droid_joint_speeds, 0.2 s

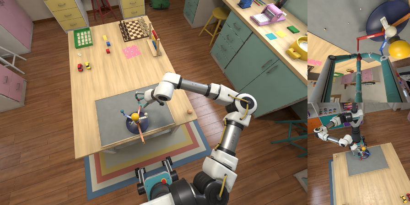R joints 121 50 -98 105 -86 55 131, 655 -43 157, 41 43 -81, -35 89 30, 14, tips 0 -11 199, 12 7 200, -13 7 199. Torso joints 155. Base. Camera 263 -26 927, 40 -13 -91, -31 -95 -1

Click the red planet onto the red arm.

[-0.11, 0.06, 0.01, -0.03, 0.05, -0.12, -0.10, 1.00, 0.000, 0.000, 0.000, 0.000, 0.000, 0.000, 0.000, 0.000, 0.000, 0.000, 0.000, 0.000, 0.00]
